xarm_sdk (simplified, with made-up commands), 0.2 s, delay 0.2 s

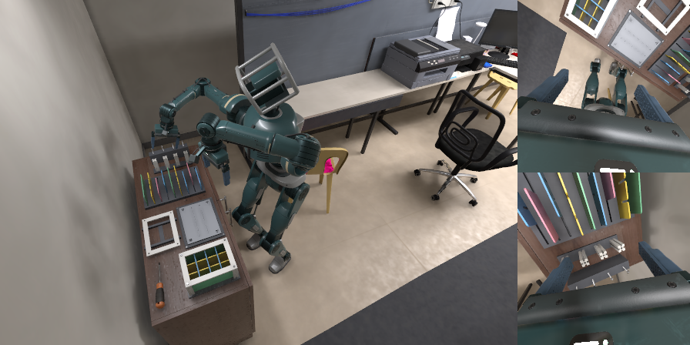R 374 -444 1016, 30 -8 -95, 88 -36 31, 109. L 401 113 1261, 0 0 -100, 0 -100 0, 110. Base. Camera 741 727 1975, -46 -52 -72, -75 67 -1
right.set_servo_cartesian([374.4, -443.5, 1015.9, 162.1, -1.9, 68.4])
right.set_gripper_position(846)
left.set_servo_cartesian([401.1, 112.7, 1260.6, 179.9, -0.1, 0.0])
left.set_gripper_position(850)
base.move(0.0, 0.0, 0.0)

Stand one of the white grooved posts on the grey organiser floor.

right.set_servo_cartesian([313.0, -460.4, 984.3, 172.1, 0.7, 69.4])
left.set_servo_cartesian([401.1, 112.8, 1260.3, 179.9, -0.1, 0.0])
base.move(0.0, -0.2, 0.0)
